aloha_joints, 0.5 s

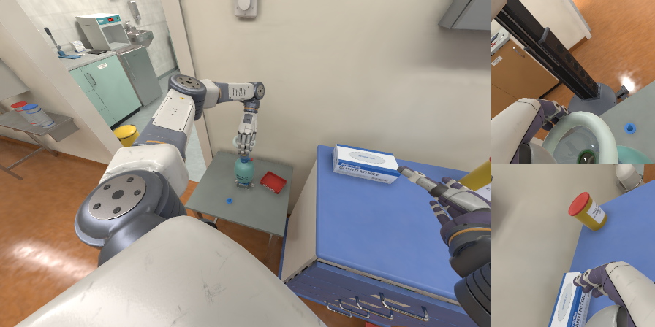R joints 95 43 -93 143 -157 87 11, 499 -47 1275, 64 75 -19, 68 -66 -33, 96, tips 15 -12 123, 21 106 124, 4 106 125, -13 107 122, -28 104 102. L joints 91 53 -112 52 122 -106 -151, 499 480 1039, 0 0 -100, 84 54 0, 96, tips 15 19 119, 21 -110 122, 4 -111 123, -13 -112 119, -28 -109 99. Torso joints 822. Base. Head 46 48. Camera 104 57 1532, 46 49 -74, 72 -69 0
[1.591, 0.930, -1.962, 0.908, 2.130, -1.854, -2.633, 1.00, 0.015, 0.019, 0.119, 0.021, -0.110, 0.122, 0.004, -0.111, 0.123, -0.013, -0.112, 0.119, -0.028, -0.109, 0.099, 1.661, 0.746, -1.619, 2.487, -2.738, 1.512, 0.185, 1.00, 0.015, -0.012, 0.123, 0.021, 0.106, 0.124, 0.004, 0.106, 0.125, -0.013, 0.107, 0.122, -0.028, 0.104, 0.102, 0.822, 0.000, 0.000, 0.000, 0.810, 0.832]

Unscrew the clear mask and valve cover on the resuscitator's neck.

[1.586, 0.936, -1.954, 0.903, 2.143, -1.847, -2.605, 1.00, 0.015, 0.004, 0.125, 0.020, -0.103, 0.125, 0.004, -0.102, 0.125, -0.013, -0.101, 0.122, -0.028, -0.101, 0.105, 1.661, 0.745, -1.619, 2.487, -2.738, 1.512, 0.185, 1.00, 0.015, -0.012, 0.123, 0.021, 0.106, 0.124, 0.004, 0.106, 0.125, -0.013, 0.107, 0.122, -0.028, 0.104, 0.102, 0.822, 0.000, 0.000, 0.000, 0.807, 0.830]
